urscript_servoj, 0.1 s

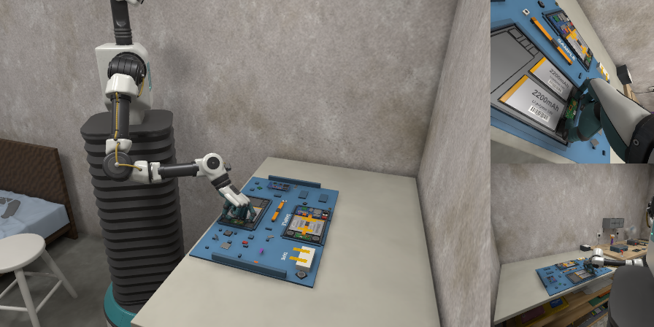R joints -13 32 103 -2 -66 40, 362 -464 13, -11 -18 -98, 87 -50 0, 29, tips 14 17 107, 16 77 107, 6 45 64, -10 42 56, -22 41 51. Torso joints 458. Base. Camera 225 -1459 682, 15 90 -40, 99 -16 0
servoj([-0.2247, 0.5562, 1.8016, -0.0314, -1.1582, 0.7012])
rq_move(178)
set_thumb([0.014, 0.017, 0.107])
set_index([0.016, 0.077, 0.107])
set_middle([0.006, 0.045, 0.064])
set_ring([-0.010, 0.042, 0.056])
set_little([-0.022, 0.041, 0.051])
set_torso([0.458])
set_base([0.000, 0.000, 0.0000])

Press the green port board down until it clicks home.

servoj([-0.2663, 0.6342, 1.8615, 0.0782, -1.1801, 0.7586])
set_thumb([0.016, 0.017, 0.107])
set_middle([0.006, 0.044, 0.067])
set_ring([-0.010, 0.040, 0.058])
set_little([-0.022, 0.040, 0.053])
set_base([0.000, 0.000, -0.0003])
